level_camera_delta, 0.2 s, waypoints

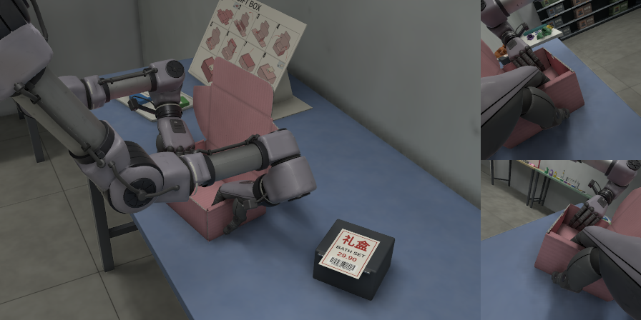R -34 782 955, -30 95 -2, -60 -17 78, 11, tips 16 36 123, 22 62 126, 5 62 125, -12 62 122, -32 67 109. L -178 781 1138, -17 94 -28, -50 16 85, 3, tips 17 -40 123, 22 -59 126, 5 -58 124, -12 -56 121, -30 -55 109. Base. Camera 802, 0 54 84, 100 0 0

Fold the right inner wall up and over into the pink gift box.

R492518493493500507489t500505499i499494498m500497498r500497499l500500500 L492505498497501506497t502473486i499519492m500506497r500501500l499500500 B500500500
